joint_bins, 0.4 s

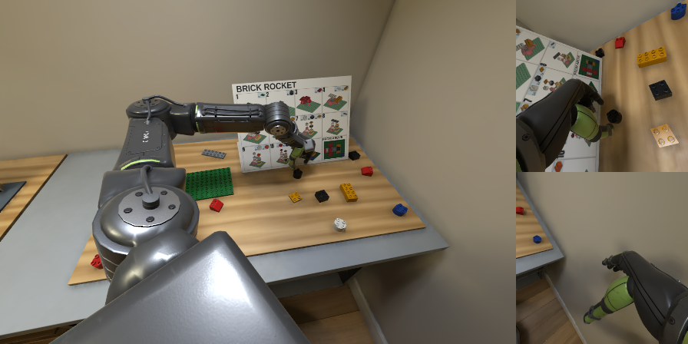R joints 108 54 -72 116 -99 97 -120, 445 -209 311, 0 0 -100, 100 0 0, 96, tips 15 -12 123, 21 106 124, 4 106 125, -13 107 122, -28 104 102. L joints 71 76 -76 113 63 -57 37, 481 341 76, -1 0 -100, -99 10 1, 27, tips 15 -18 124, 15 -76 125, 6 -44 74, -10 -40 66, -22 -39 60. Torso joints 305. Base. Head 51 46. Camera 72 63 525, 44 54 -72, 78 -63 0

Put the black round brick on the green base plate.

128 128 128 128 128 128 128 255 128 128 128 128 128 128 128 128 128 128 128 128 128 128 128 125 127 127 127 126 131 129 73 128 128 128 128 128 128 128 128 128 128 128 128 128 128 128 128 128 128 128 128 128
